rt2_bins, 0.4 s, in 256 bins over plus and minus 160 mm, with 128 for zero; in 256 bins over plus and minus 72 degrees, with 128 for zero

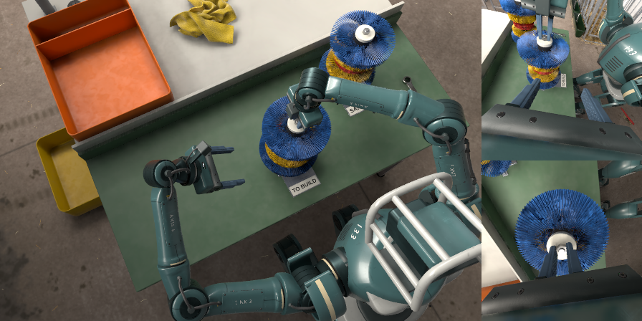R 457 42 296, 1 1 -100, -100 6 0, 18. L 406 267 342, -12 -81 -58, -99 14 0, 79. Base. Camera 152 371 1279, 26 -13 -96, -44 -90 0

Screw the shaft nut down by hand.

0 128 128 128 128 128 180 178 128 128 128 128 128 128 71 128 128 128
